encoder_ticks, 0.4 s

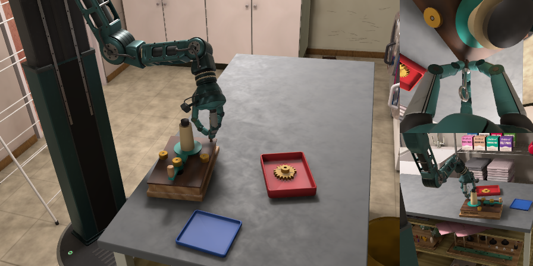R joints -23 14 85 -33 -75 -123, 490 115 85, 0 0 -100, -86 52 0, 9, tips 0 -13 152, 11 6 151, -11 6 152. Torso joints 821. Base. Camera 1246 -664 747, -61 59 -52, 73 68 -7
1781,2206,3010,1673,1192,644,9,0,-13,152,11,6,151,-11,6,152,821,0,0,2048

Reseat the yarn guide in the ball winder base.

1780,2208,2975,1668,1217,662,18,0,12,137,-17,-10,129,19,-12,127,821,0,0,2048
